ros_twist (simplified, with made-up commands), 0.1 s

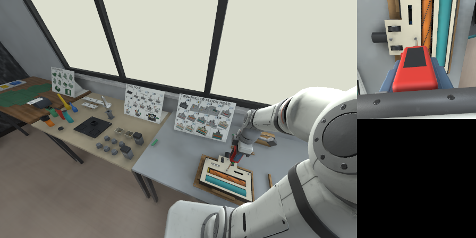R 358 -79 225, 0 0 -100, -98 20 0, 42. Base. Camera 7 160 735, 74 9 -66, 12 -99 0

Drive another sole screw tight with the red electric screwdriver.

twist: {linear: {x: 0.009, y: 0.003, z: -0.029}, angular: {x: 0.00, y: 0.00, z: 0.00}}
gripper: {position: 0.032}
cmd_vel: {linear: {x: 0.000, y: 0.000}, angular: {z: 0.00}}
